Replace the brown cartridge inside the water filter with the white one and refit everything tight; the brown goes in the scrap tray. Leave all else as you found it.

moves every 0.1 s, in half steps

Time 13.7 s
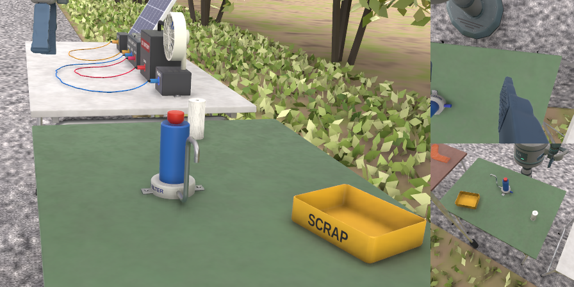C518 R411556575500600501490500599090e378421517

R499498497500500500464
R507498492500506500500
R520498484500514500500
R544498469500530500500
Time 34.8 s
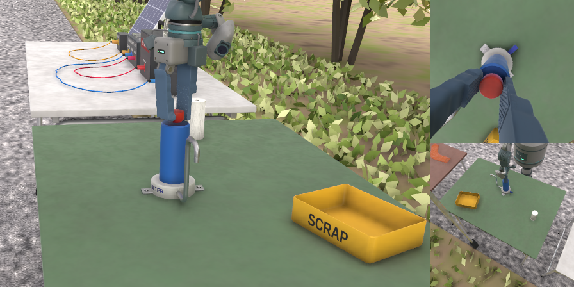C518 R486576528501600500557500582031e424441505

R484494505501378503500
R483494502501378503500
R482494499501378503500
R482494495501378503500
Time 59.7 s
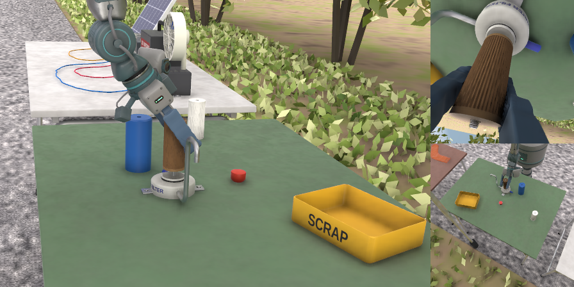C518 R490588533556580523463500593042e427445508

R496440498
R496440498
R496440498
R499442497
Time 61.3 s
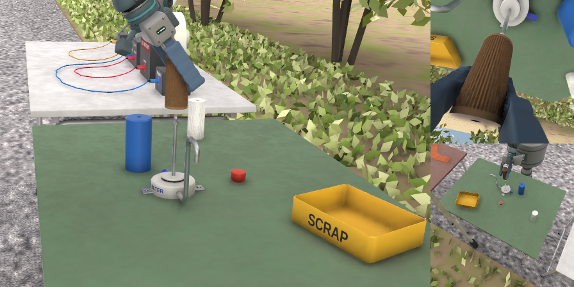C518 R491558533556580522464500593042e406427500

R563516468500510500500
R583522456500512500500
R595524451500514500500
R597524450498514499500
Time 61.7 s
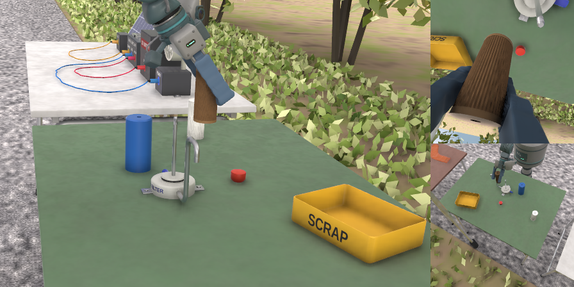C518 R505563526557580518470500595042e417433498

R597524450499514497500
R596524449499512497500
R596524449501512498500
R597524450501512498500
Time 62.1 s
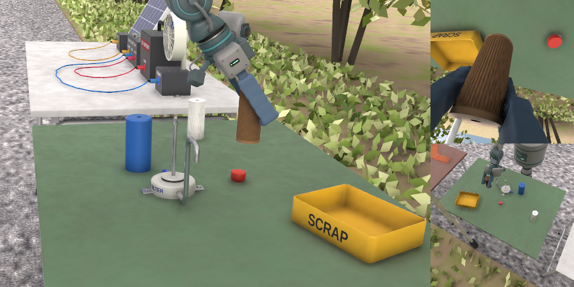C518 R528569515559580512480500598042e430444495

R598524449501510498500
R597524448498510499500
R597524448498510499500
R596524449499510497500
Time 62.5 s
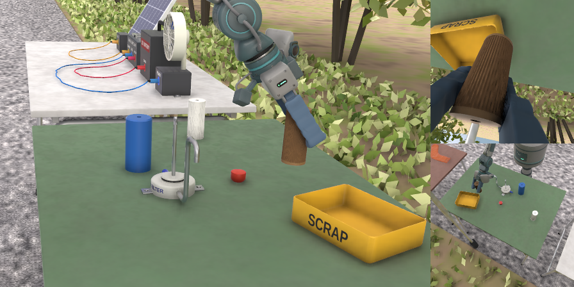C518 R549576505559580508487500599042e442457492

R596524452499508497500
R596526452501508498500
R590538455501506498500
R577554462499506497500
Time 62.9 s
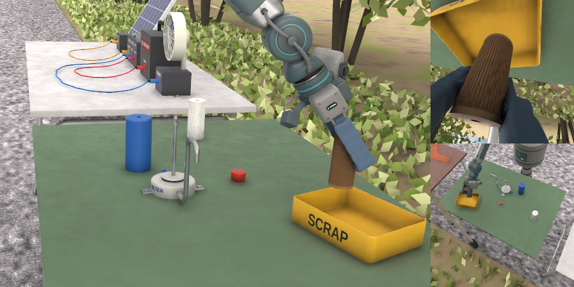C518 R569583495559581504493500600042e452476487

R554570475
R530574487499502497500
R510560494
R500540500
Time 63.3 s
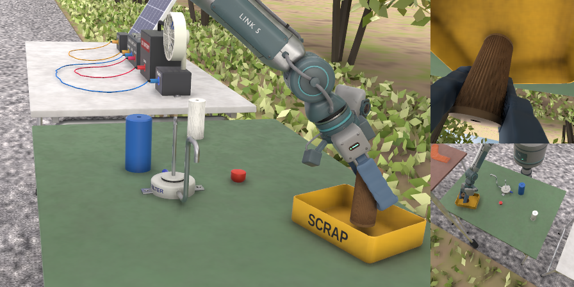C518 R577598491560580503495500600042e457494486

R497522501
R497512501
R497504501
hold
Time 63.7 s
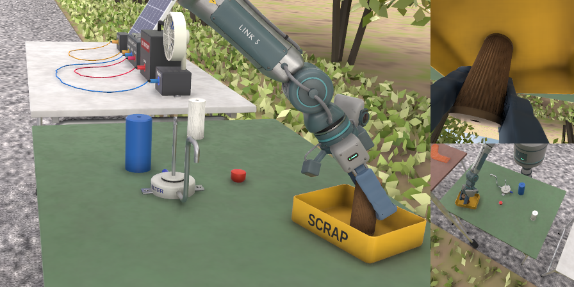C518 R578601491560580503495500600042e458497486

hold
R497500501
R497498501500500500524
R497496501
hold
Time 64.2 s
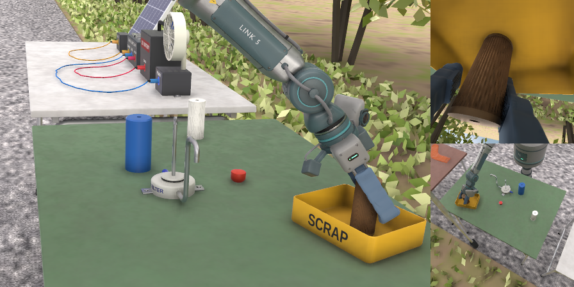C518 R578601492560580503495500600066e458497486

hold
R495494502
R488488505
R480476507
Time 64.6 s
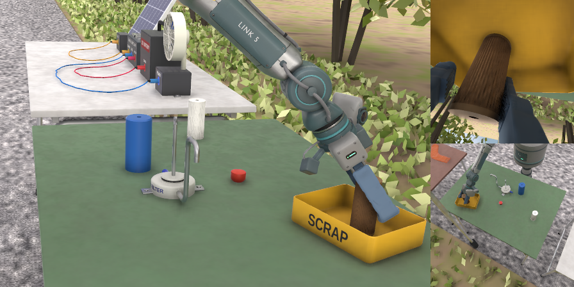C518 R576600492560580503495500600066e458495486

R463450505
R444428502
R432418509500498500500
R429426523499496502503
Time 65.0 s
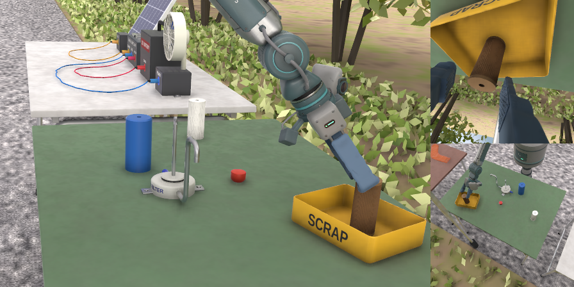C518 R565586494561579504494500600066e452476486

R430454553499492502500
R434480580501488503500
R437498596501484503500
R438498598499484502500
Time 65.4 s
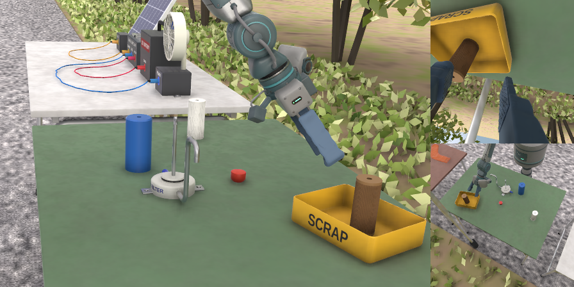C518 R553582507560580508486500599069e446464493

R437498600500484500500
R437498600500484500500
R437500600501484503500
R436500602499484502500
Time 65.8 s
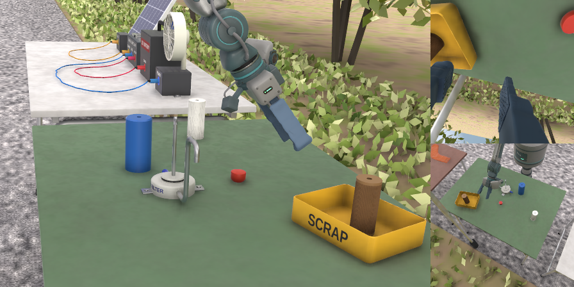C518 R539582530558580516473500596069e441459502

R435498604500482500500
R435500604500482500500
R436500602500484500500
R434500601500482500500
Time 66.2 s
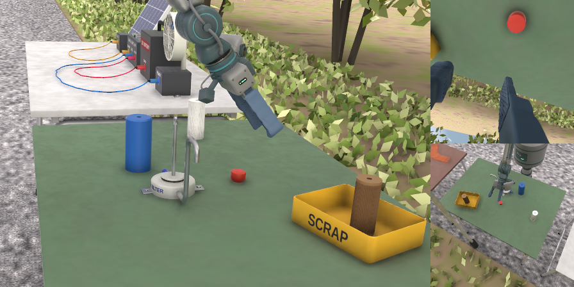C518 R527582551555580523461500592069e436456512

R434498601500482500500
R435498599499482502500
R437498600499482502500
R437498600500482500500
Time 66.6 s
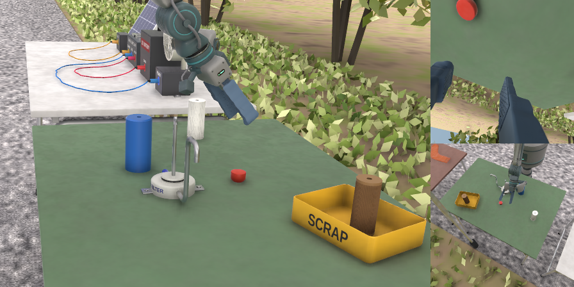C518 R515583569552581528451501587069e430455521

R435498599502482501500
R435498599502482501500
R438498598500480500500
R435498599500480500500
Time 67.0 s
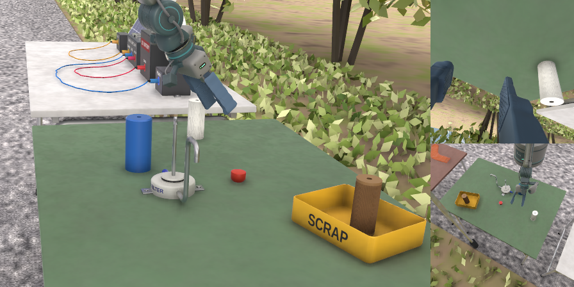C518 R503583590548581535440501580069e424456531

R435498599500482500500
R436496597502482501500
R439496592500484500500
R445496581500486500500
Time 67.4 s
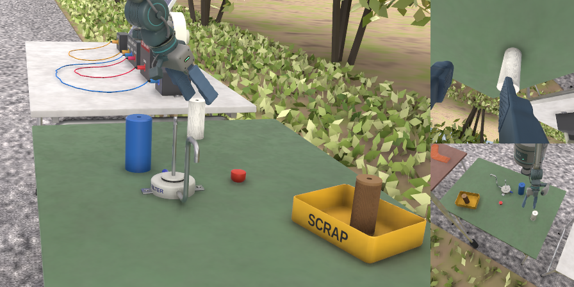C518 R489583612542581541429500570069e418458540

R456498560500490500500
R472496539500494500500
R485496519500496500500
R492496507
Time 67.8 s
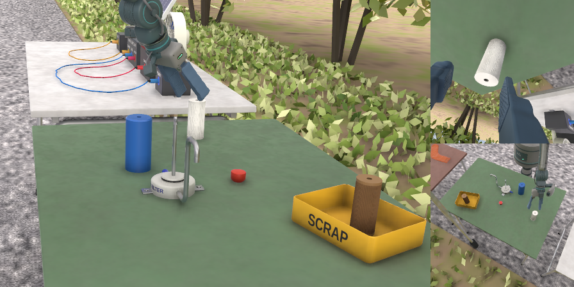C518 R484583619540581543426500567069e416459544

hold
hold
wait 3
R497494496
hold
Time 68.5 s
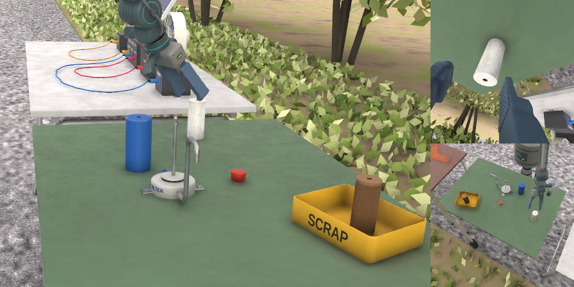C518 R484583619539581543426500567069e415459544

R499496497
hold
hold
R508512507
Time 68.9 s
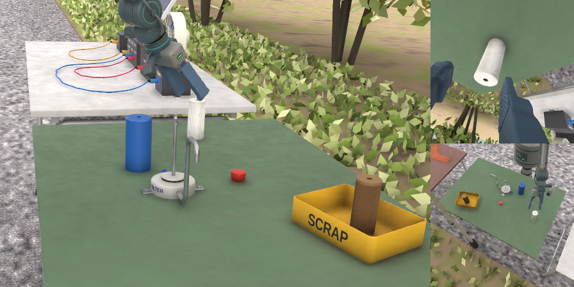C518 R484583619539581543426500567069e415459544

R517532518
R529554530
R536562535500502500500
R535560532
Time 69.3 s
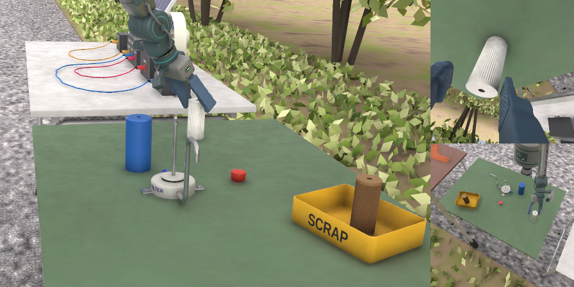C518 R490594625539581543426500567069e420471549

R528548524501502498500
R520530513
R514514503
hold
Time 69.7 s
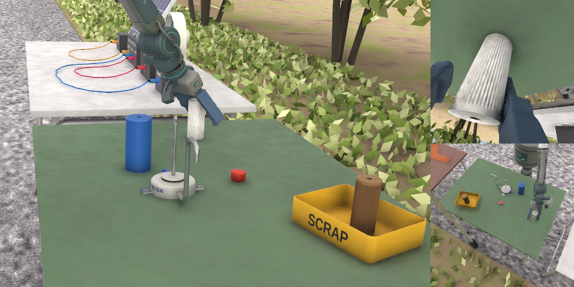C518 R495602628540581543427500568069e423481551

hold
hold
R498498499500500500464
hold
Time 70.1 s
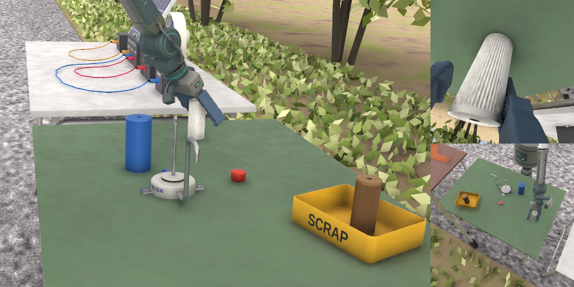C518 R495602628540581543427500568069e423481551

hold
hold
hold
hold
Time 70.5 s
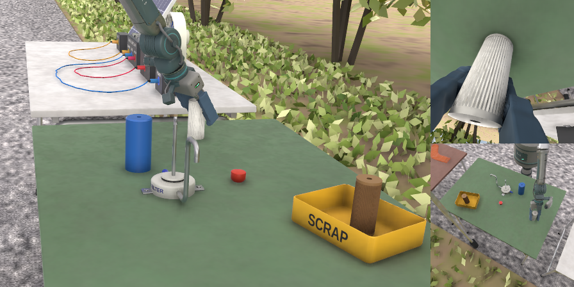C518 R495602628540581543427500568042e423481551

hold
hold
R497478496
R498458492
R496436470500504500500
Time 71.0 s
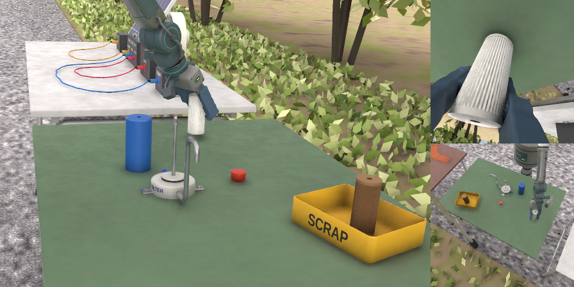C518 R495597627540581543427500568042e423478550

R495430447500506500500
R493440433500506500500
R496462427500506500500
R496472427500508500500
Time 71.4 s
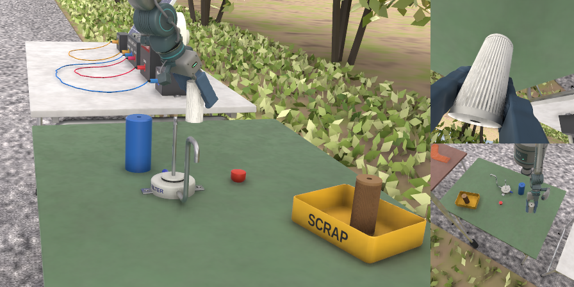C518 R494587614542581541430500572042e421464543

R493468417500510500500
R492462400500512500500
R492460393498512499500
R494462392497512501500
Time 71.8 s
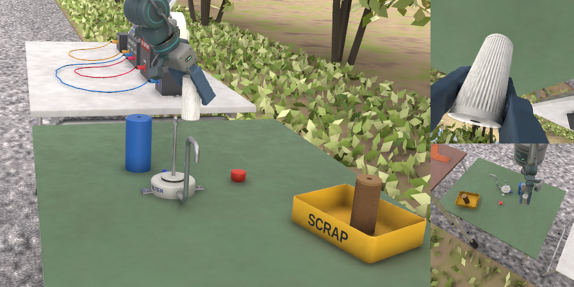C518 R493580594545580538436500577042e419452533

R494462392497514501500
R494462392497514501500
R494462392500514500500
R494462392500514500500
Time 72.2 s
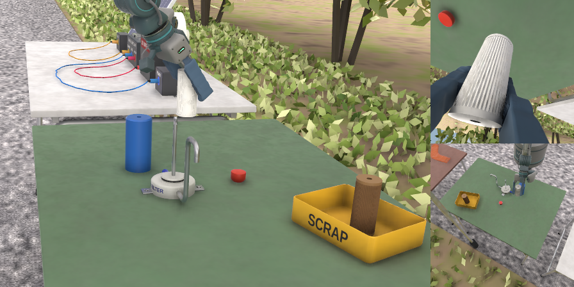C518 R492573575548581534443500582042e416442522

R493462391500516500500
R494460392497516501500
R494460392497518501500
R493462394498518499500
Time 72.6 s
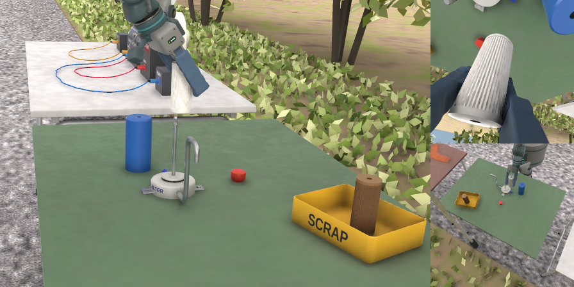C518 R491565553552581528453500588042e411433510

R494464401500516500500
R496468411500516500500
R497476435499512502500
R497486460497508501500
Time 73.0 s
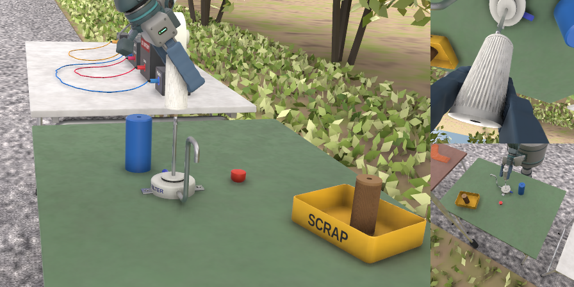C518 R490559534554581522463500593042e406427501

R499492481
R499496493
hold
hold
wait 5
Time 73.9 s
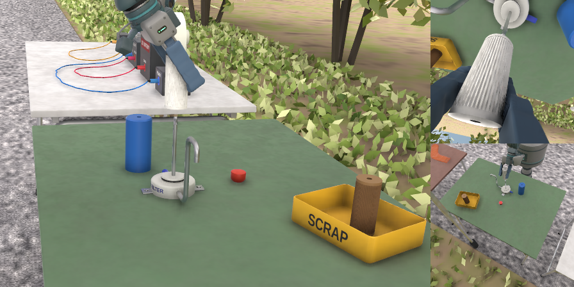C518 R490559533555581521464500593042e406426500

R499510502
R498524504
R499528502
R498522499
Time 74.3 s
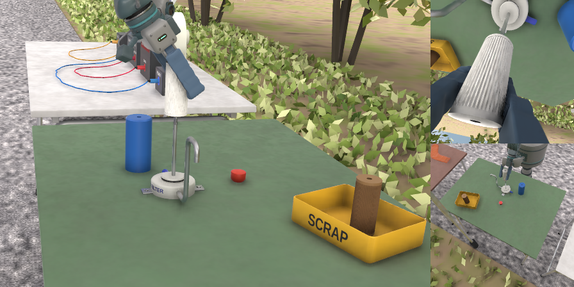C518 R490563534555581521464500593042e409429501

R496518498
R496524498
R498534499
R498544499
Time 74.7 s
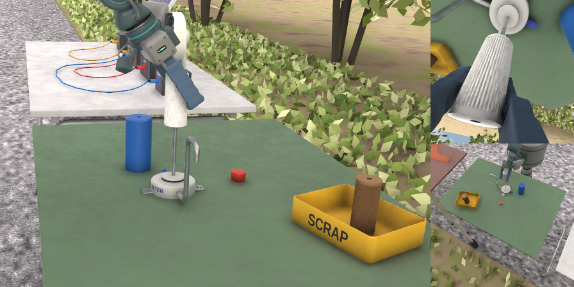C518 R490569533555581521464501593042e413432503

R498550499
R498552499
R498552499
R498550499
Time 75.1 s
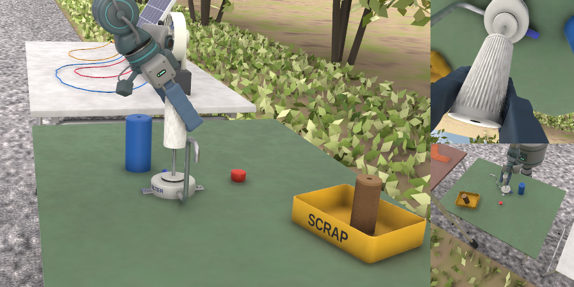C518 R490580533554581521464501593042e421439506

R498550499
R498550499
R498548499
R498544499
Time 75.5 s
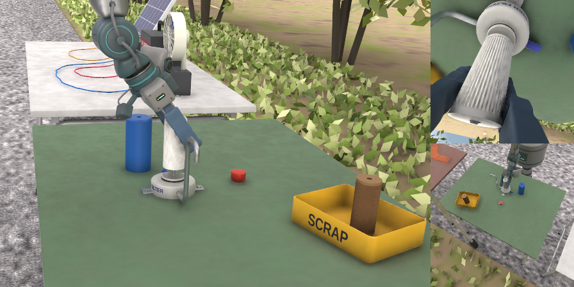C518 R490590533554581521464501593042e428447509

R498534499
R498526499
R498524499501498498500
R498532499
